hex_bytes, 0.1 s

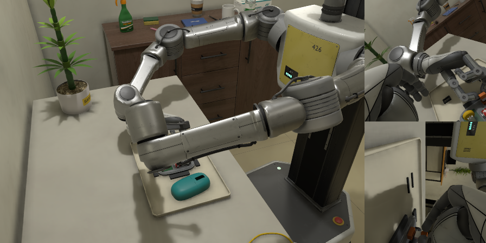R -22 642 735, 30 56 -77, 94 -3 35, 1, tips 18 38 122, 19 62 124, 7 48 73, -11 45 65. L -109 561 674, -5 98 17, 30 17 -94, 70, tips 12 -8 134, 25 -94 136, 6 -94 135, -11 -95 131. Camera 683, -1 58 81, 100 2 0

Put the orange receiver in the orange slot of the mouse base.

80A8008087EF7FE7E5FFB800800800800800800800800800800800800800801800800800800544800800800800800800800800800800800800
